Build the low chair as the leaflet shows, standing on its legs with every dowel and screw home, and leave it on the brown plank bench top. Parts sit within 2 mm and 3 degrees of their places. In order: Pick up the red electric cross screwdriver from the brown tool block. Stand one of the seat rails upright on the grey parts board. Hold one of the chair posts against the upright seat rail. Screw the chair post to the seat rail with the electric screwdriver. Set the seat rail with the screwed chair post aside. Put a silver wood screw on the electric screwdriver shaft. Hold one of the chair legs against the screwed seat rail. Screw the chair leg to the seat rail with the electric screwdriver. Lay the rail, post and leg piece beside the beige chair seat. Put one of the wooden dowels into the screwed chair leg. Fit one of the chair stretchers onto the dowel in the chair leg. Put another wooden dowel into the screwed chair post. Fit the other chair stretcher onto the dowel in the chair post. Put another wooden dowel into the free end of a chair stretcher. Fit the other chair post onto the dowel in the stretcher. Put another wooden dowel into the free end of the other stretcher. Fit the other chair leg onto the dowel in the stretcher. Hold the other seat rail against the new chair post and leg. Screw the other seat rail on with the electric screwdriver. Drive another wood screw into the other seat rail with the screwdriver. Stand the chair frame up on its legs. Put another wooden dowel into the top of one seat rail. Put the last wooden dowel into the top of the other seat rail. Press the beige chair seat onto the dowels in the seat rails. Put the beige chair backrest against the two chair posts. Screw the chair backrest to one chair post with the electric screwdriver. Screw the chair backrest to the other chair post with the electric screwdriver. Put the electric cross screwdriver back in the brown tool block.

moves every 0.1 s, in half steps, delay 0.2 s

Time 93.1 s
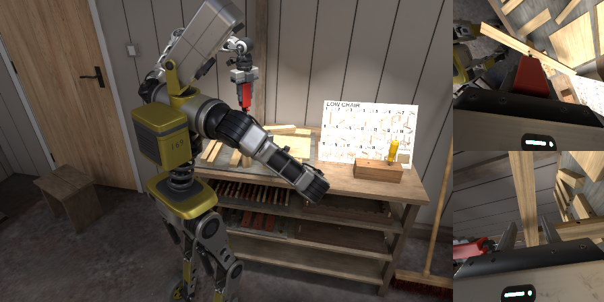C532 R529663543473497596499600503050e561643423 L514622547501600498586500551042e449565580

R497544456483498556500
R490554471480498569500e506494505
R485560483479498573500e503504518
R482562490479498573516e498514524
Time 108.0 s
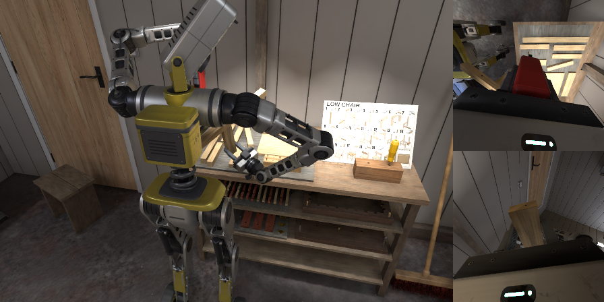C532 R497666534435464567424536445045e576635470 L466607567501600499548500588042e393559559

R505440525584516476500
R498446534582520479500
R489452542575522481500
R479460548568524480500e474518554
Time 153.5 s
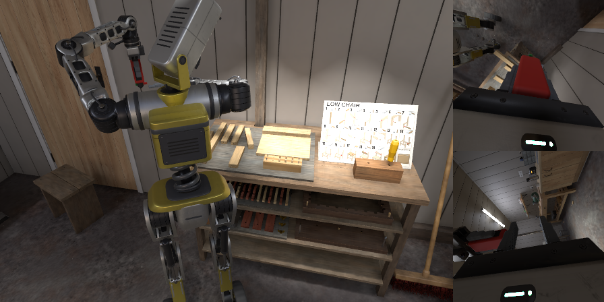C532 R394626590408500462500600500046e503616570 L391600575502600500469500595042e356559512

L502498501 B500500536
B500500525
R503498503 B500500512
L504498501
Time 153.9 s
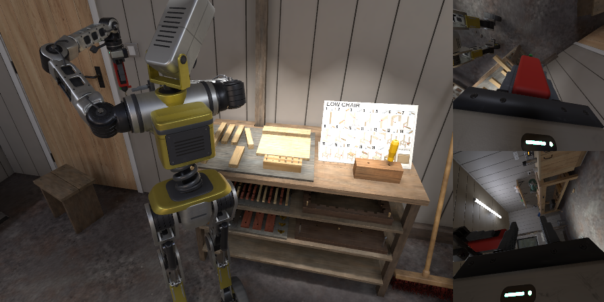C532 R380626582413500451500600500046e491616575 L379600566502600501458500591042e352559501

R504500501
R503500500
hold
hold
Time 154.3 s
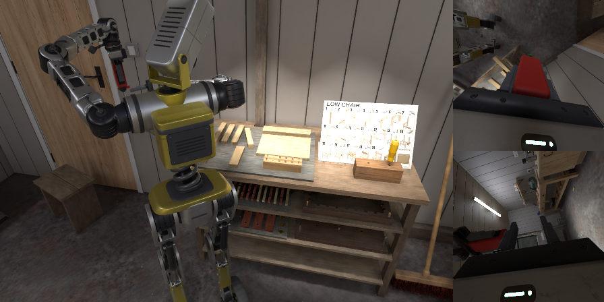C532 R380626582413500451500600500046e491616575 L379600566502600500458501591042e352559500

hold
R514510501501498498500
R532520502507494495500
R556532507517480483500
R578542509528466471500
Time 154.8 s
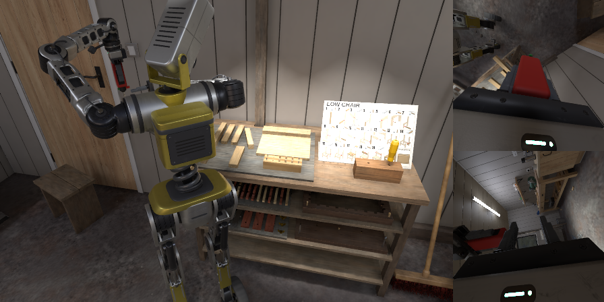C532 R384628582414503449502600502046e493616575 L379600566502600500458501591042e352559500

R592548510536458462500
R599554508539452455500
R600556510540450450500
R601558512542450449513
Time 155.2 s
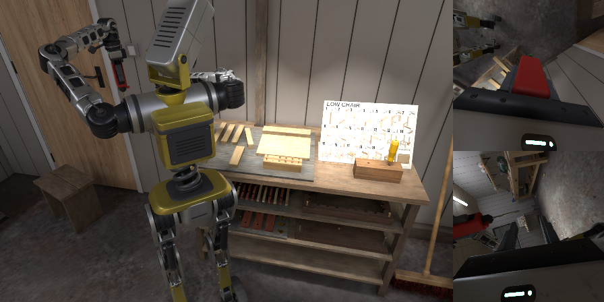C532 R403638584438538432523592530046e493606577 L379600566502600500458501591042e352559500

R600558514541452446500
R598560516541452446500
R595562516543454444500e473466496
R593564516541454443500e472470493
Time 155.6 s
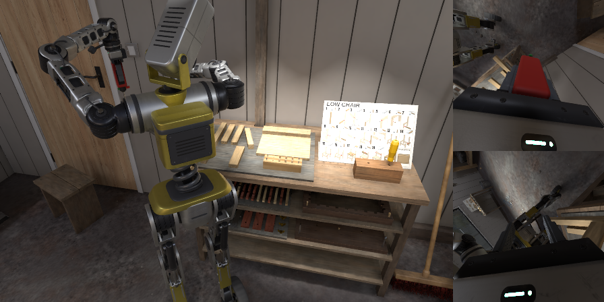C532 R424652587485575435538565566059e487598577 L379600566502600500458501591042e352559500

R587566517541456443500e471480492
R580568516541458443500
R568568514539464446500
R552564512535470454500
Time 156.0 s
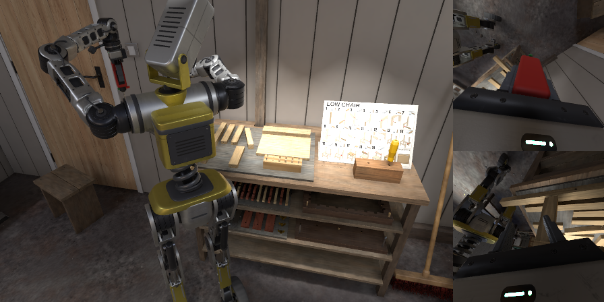C532 R444666591538586465531524592059e480593575 L379600566502600500458501591042e352559500

R532552505524478468500
R514536501511488483500
R504520501505496494500
R502506501
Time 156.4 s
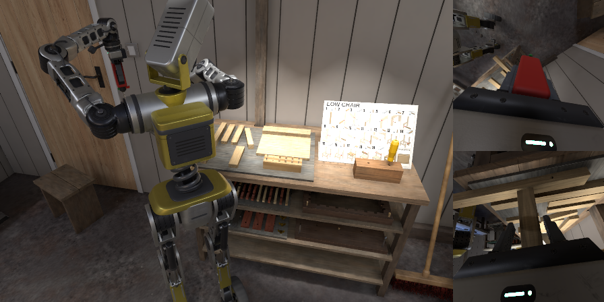C532 R451678592563577488518501598059e473598573 L379600566502600500458500591042e352559500

hold
hold
hold
R508508496
R518518494500498500500
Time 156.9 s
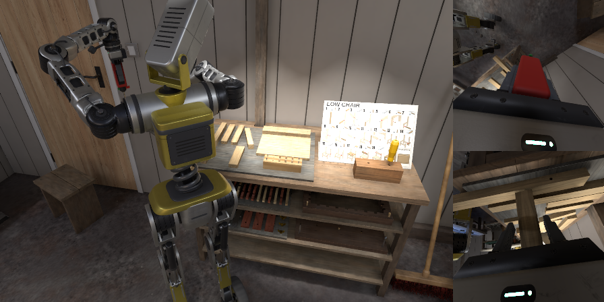C532 R452678592563577489518500598059e473598573 L379600566502600500458501591042e352559500

R526528493e526518509
R531532494e532528511
R525528495e525524507
R517520495e513510503
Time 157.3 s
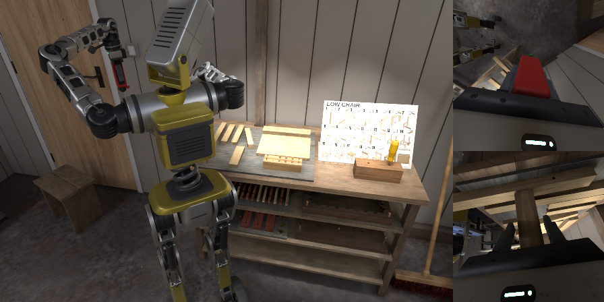C532 R457684591563577489517500599059e478602574 L379600566502600500458501591042e352559500

R508512499
R503504500
hold
R500498500500500500460
